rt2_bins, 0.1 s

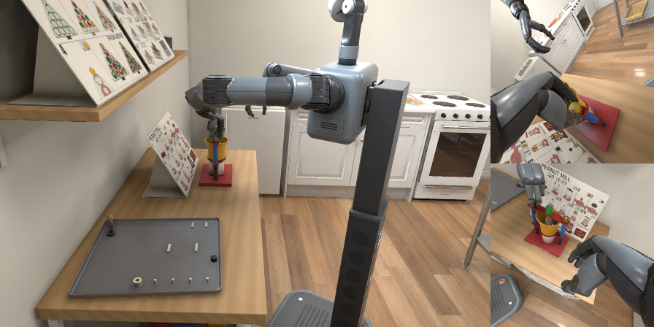R 514 -255 273, -32 13 -94, 83 51 -21, 40, tips 17 18 124, 26 75 125, 6 75 124, -15 75 121. L 558 53 228, 1 -1 -100, 9 100 -1, 20, tips 17 -26 124, 25 -64 126, 6 -61 125, -13 -42 57. Base. Camera -258 1271 739, 44 -81 -40, -87 -49 3

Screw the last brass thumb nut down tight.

0 128 128 128 128 128 128 149 128 128 128 128 128 128 128 128 128 128 128 128 128 128 128 127 128 92 241 128 128 128 128 128 128 128 128 128 128 128 128 128 128 128
